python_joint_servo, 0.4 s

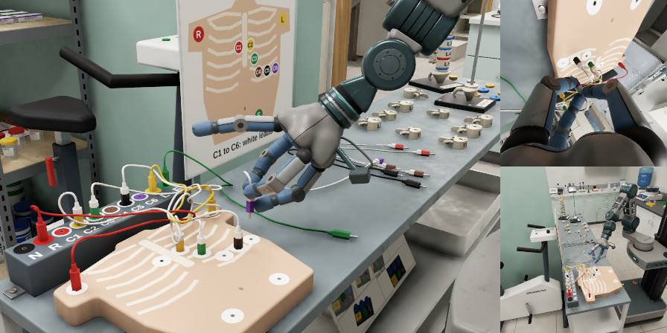R joints 67 -89 9 140 -16 -13 -18, 486 91 124, 52 50 -69, 51 47 72, 129, tips 0 -30 162, 10 0 154, 0 119 142, -10 0 154. Torso joints 546. Base. Camera 35 651 459, 58 -72 -39, -78 -63 0
arm.servo_j([1.175, -1.561, 0.159, 2.449, -0.276, -0.229, -0.318])
arm.gripper.move(0.129)
arm.move_thumb(0.000, -0.030, 0.162)
arm.move_index(0.010, 0.000, 0.154)
arm.move_middle(0.000, 0.119, 0.142)
arm.move_ring(-0.010, 0.000, 0.154)
torso.move(0.546)
base.move(0.000, 0.000, 0.000)

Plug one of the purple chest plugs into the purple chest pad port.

arm.servo_j([1.167, -1.552, 0.239, 2.463, -0.283, -0.320, -0.345])
arm.gripper.move(0.128)
arm.move_thumb(0.000, -0.028, 0.162)
arm.move_index(0.000, 0.000, 0.148)
arm.move_ring(0.000, 0.000, 0.149)
